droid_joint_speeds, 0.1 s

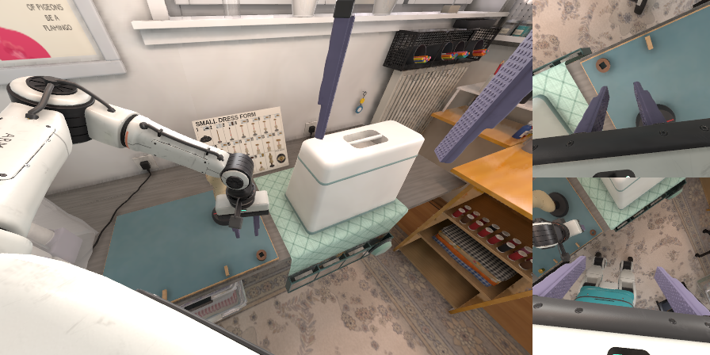R joints 140 15 -101 84 -42 98 -112, 370 -35 516, 0 0 -100, 0 -100 0, 128. L joints 98 42 -120 117 84 -65 -78, 384 181 120, 0 0 -100, -47 89 0, 46. Torso joints 390. Base. Camera 146 29 632, 67 25 -70, 35 -94 0

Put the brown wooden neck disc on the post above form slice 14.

[-0.01, 0.01, -0.01, 0.04, -0.01, -0.03, 0.02, 0.00, -0.39, -0.52, -0.06, -0.25, -0.33, 0.21, 0.25, 0.64, 0.013, 0.000, 0.000, 0.00]
